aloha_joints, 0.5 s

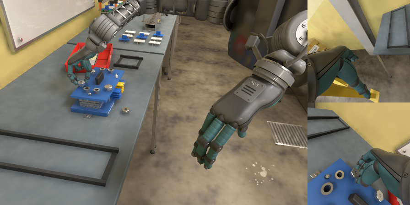R joints 87 64 -94 103 53 -73 76, 591 -365 89, -2 1 -100, 87 -49 -2, 14, tips 11 32 123, 24 66 124, 5 56 123, -10 42 57. L joints 59 56 -40 126 57 -98 51, 494 233 228, 0 0 -100, -100 0 0, 96, tips 15 12 123, 21 -106 124, 4 -106 125, -12 -107 122. Torso joints 262. Base. Camera 792 433 533, -46 -69 -56, -85 53 5
[1.033, 0.985, -0.694, 2.198, 1.003, -1.707, 0.899, 1.00, 0.015, 0.012, 0.123, 0.021, -0.106, 0.124, 0.004, -0.106, 0.125, -0.012, -0.107, 0.122, 1.519, 1.118, -1.636, 1.805, 0.917, -1.273, 1.331, 0.15, 0.011, 0.032, 0.123, 0.024, 0.066, 0.124, 0.005, 0.056, 0.123, -0.010, 0.042, 0.057, 0.262, 0.000, 0.000, 0.000]

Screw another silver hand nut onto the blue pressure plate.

[1.038, 0.979, -0.695, 2.190, 1.000, -1.708, 0.895, 1.00, 0.015, 0.012, 0.123, 0.021, -0.106, 0.124, 0.004, -0.106, 0.125, -0.012, -0.107, 0.122, 1.497, 0.757, -1.589, 1.415, 1.033, -1.910, 2.217, 0.00, 0.017, 0.056, 0.115, 0.022, 0.056, 0.121, 0.005, 0.051, 0.121, -0.011, 0.043, 0.055, 0.262, 0.000, 0.000, 0.000]
